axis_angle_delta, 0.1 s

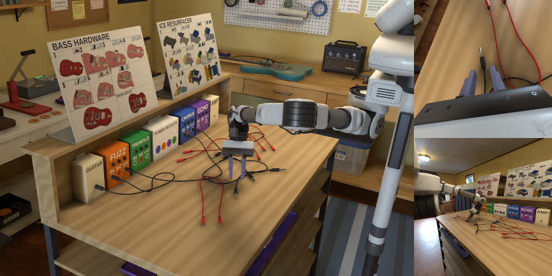R 596 240 898, -26 55 -79, 90 44 0, 30. Base. Camera 67 1454 1600, 44 -81 -39, -87 -49 3

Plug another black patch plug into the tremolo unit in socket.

position: -0.1 0.4 -0.1
base: 0.0 0.0 0.0
